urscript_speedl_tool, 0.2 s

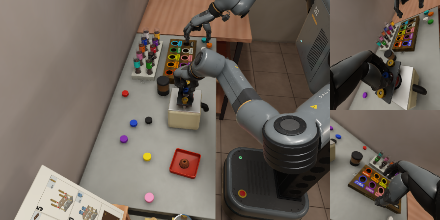R 136 644 967, -1 100 0, -99 -1 16, 73, tips 17 2 123, 28 91 125, 6 91 125, -13 40 67. L 70 663 668, 1 100 -2, 62 -2 -78, 16, tips 17 -29 123, 25 -62 124, 6 -63 124, -13 -41 58. Base. Camera 1642, -2 76 65, 100 2 0

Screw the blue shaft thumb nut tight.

speedl(in_tool([-0.004, 0.000, 0.003, 0.00, 0.00, 0.00]), a=5) # right
rq_move(61) # right
set_thumb([0.000, 0.000, 0.000]) # right
set_index([0.000, 0.000, 0.000]) # right
set_middle([0.000, 0.000, 0.000]) # right
set_ring([0.000, 0.000, 0.000]) # right
speedl(in_tool([-0.005, 0.005, -0.003, 0.03, -0.03, 1.45]), a=5) # left
rq_move(251) # left
set_thumb([0.000, 0.000, 0.000]) # left
set_index([0.000, 0.000, 0.000]) # left
set_middle([0.000, 0.000, 0.000]) # left
set_ring([0.000, 0.000, 0.000]) # left
set_base([0.000, 0.000, 0.00])
